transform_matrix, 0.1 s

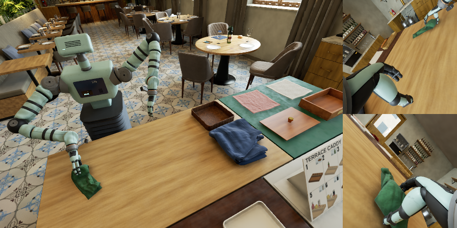R 526 -113 31, 40 6 -91, 90 13 41, 73, tips 12 -3 105, 18 82 106, 3 82 105. L 325 361 182, 0 0 -100, -96 29 0, 48, tips 12 -9 105, 18 -70 105, 4 -70 105. Base. Camera 1218 313 853, -77 16 -62, 25 97 -6
right matrix: -0.143 0.904 0.403 0.526 0.990 0.129 0.062 -0.113 0.004 0.408 -0.913 0.031; gripper: 0.073; thumb: 0.012 -0.003 0.105; index: 0.018 0.082 0.106; middle: 0.003 0.082 0.105
left matrix: -0.295 -0.956 -0.002 0.325 -0.956 0.295 -0.003 0.361 0.004 0.001 -1.000 0.182; gripper: 0.048; thumb: 0.012 -0.009 0.105; index: 0.018 -0.070 0.105; middle: 0.004 -0.070 0.105
base: 0.000 0.000 0.000

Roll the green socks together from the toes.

right matrix: -0.142 0.899 0.414 0.527 0.990 0.129 0.060 -0.113 0.000 0.418 -0.908 0.029; gripper: 0.069; thumb: 0.012 0.000 0.105; index: 0.018 0.080 0.106; middle: 0.003 0.079 0.105
left matrix: -0.294 -0.956 -0.003 0.325 -0.956 0.294 -0.003 0.361 0.003 0.002 -1.000 0.181; gripper: 0.049; middle: 0.004 -0.069 0.105
